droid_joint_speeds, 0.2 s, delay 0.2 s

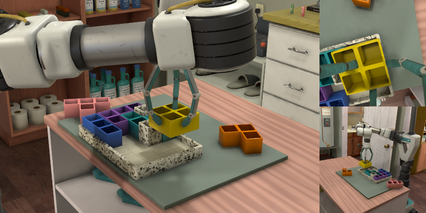R joints 110 52 -100 114 -81 88 13, 447 -165 122, 0 0 -100, -68 -73 0, 54, tips 0 -34 199, 29 16 199, -28 17 199. Torso joints 292. Camera -177 -1045 605, 51 77 -39, 83 -55 0

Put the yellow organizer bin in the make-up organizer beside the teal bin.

[-0.06, 0.02, -0.02, 0.02, -0.06, -0.07, 0.03, 0.78, 0.000, 0.000, 0.000, 0.000, 0.000, 0.000, 0.000, 0.000, 0.000, 0.000]
